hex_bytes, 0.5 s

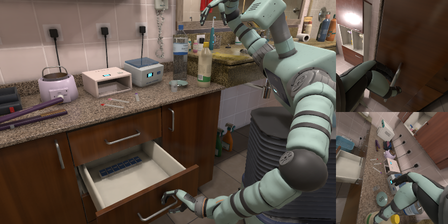R 201 27 1011, 0 100 0, -100 0 9, 81, tips 13 -10 103, 18 89 104, 3 90 105. L -2 616 552, -71 69 9, 55 64 -53, 23, tips 12 -22 104, 18 -58 105, 4 -58 105. Camera 673, 0 41 91, 100 1 0

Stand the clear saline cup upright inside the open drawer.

7FF8008008008008000008008008008008008008008008007FE7F65BD7FD7DB7DAB9B80080080080180E80B800800800
